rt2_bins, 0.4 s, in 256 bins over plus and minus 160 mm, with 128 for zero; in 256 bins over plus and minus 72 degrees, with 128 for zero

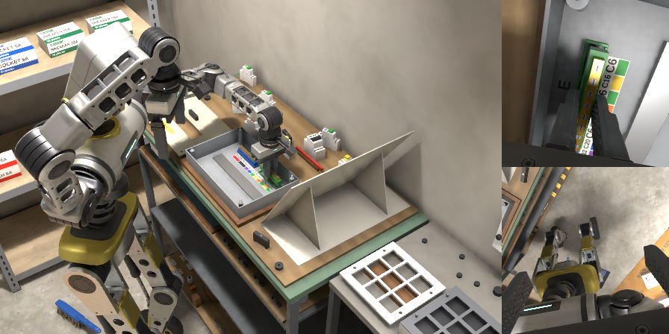R 298 -167 533, 0 0 -100, 0 -100 0, 110. L 428 287 54, 0 0 -100, -72 -70 -1, 14. Base. Camera 664 -1083 1281, -16 74 -66, 98 19 -3

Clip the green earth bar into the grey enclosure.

0 128 128 128 128 128 128 0 128 129 118 128 128 128 255 128 128 128
